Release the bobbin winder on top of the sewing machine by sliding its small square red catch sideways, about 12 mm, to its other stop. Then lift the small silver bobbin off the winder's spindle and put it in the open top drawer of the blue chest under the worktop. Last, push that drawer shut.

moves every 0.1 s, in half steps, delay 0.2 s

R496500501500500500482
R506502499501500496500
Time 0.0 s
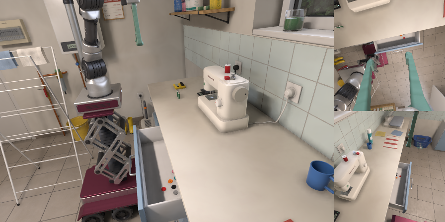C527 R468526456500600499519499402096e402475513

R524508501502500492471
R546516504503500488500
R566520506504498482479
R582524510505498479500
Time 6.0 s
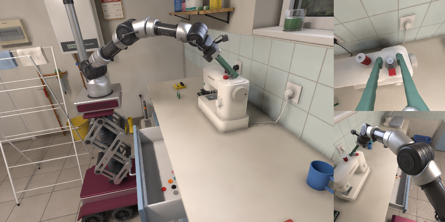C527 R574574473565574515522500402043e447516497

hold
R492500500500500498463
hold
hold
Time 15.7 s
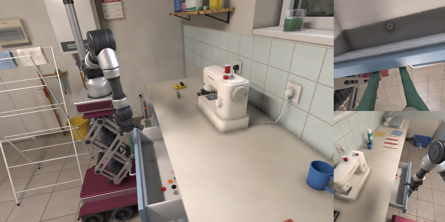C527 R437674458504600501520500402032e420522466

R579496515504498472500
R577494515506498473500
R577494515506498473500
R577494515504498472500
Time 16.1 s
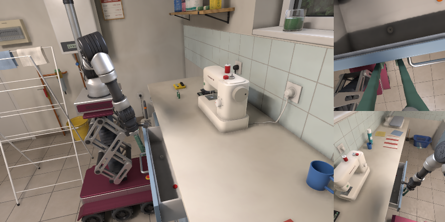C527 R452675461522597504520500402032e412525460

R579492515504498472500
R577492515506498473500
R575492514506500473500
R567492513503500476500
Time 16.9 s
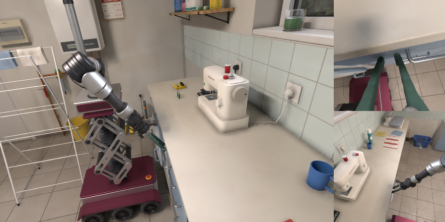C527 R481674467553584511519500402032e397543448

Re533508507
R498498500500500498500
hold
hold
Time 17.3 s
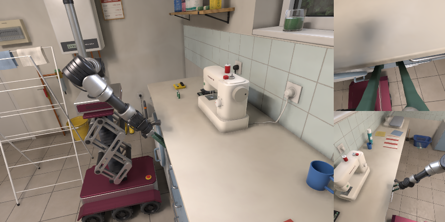C527 R485674468556582512520500402032e396547447

hold
R500498500
R502498500
R504500501
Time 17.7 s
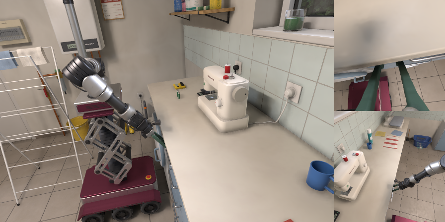C527 R485674468556582512520500402032e396547447

R504500501
R506498501
R508498502
R510498502
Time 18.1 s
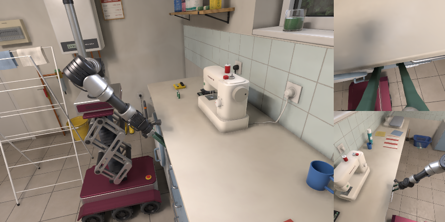C527 R486674468556582511520500402032e397547447

R498498500
hold
hold
hold
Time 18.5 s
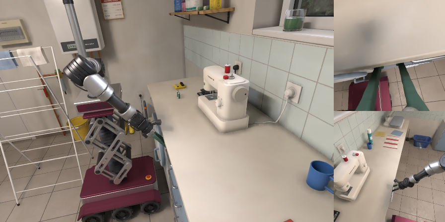C527 R486673468556582511520500402032e397547448

hold
hold
R482498496
R461496491
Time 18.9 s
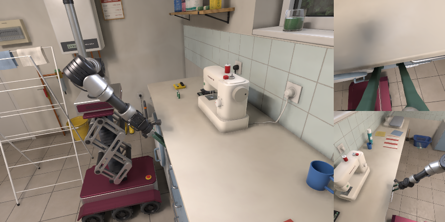C527 R486673468556582512520500402032e397547447

R436488486499498504500
R421480485498498508531
R423472485497500512500
R432468485497500514500
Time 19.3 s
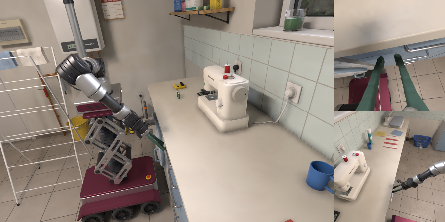C527 R474671466554583511521500402032e388542447

R449472489497500512500
R467482493500500510500
R482492496
hold
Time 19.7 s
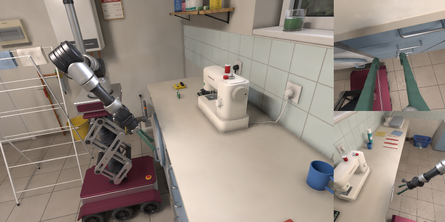C527 R464666464548587509520499402063e386532449

hold
R498498500
hold
hold
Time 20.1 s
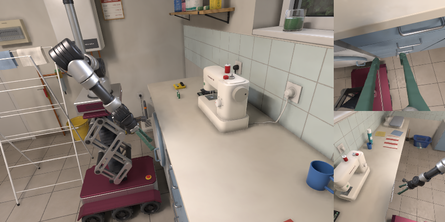C527 R462665463546588510521500402063e387530451

hold
hold
hold
hold
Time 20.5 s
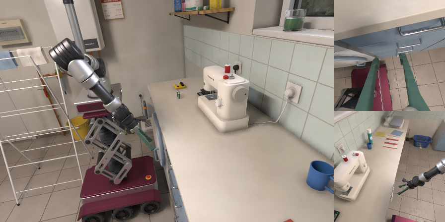C527 R462665463546588510521500402063e387530451

hold
hold
hold
hold
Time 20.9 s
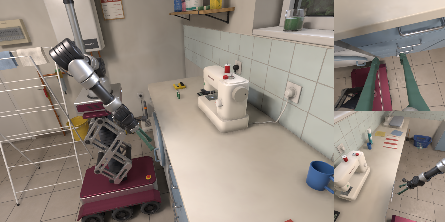C527 R463665463546588510521500402063e387530451

done
